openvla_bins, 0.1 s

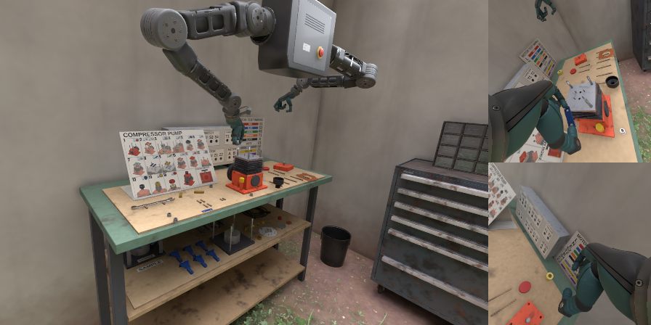R 249 -320 1538, -7 97 24, -94 -15 32, 25, tips 16 19 106, 16 75 107, 6 43 74, -10 40 66. L -28 -78 1089, -6 97 23, -26 21 -94, 26, tips 16 -19 107, 16 -75 107, 6 -45 64, -10 -42 57. Base. Camera 425, 6 -97 -24

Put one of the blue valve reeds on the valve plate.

128 128 128 128 128 128 67 128 128 128 128 128 128 128 128 128 128 128 128 131 126 133 129 110 123 28 128 128 128 128 128 128 128 128 128 128 128 128 128 128 128
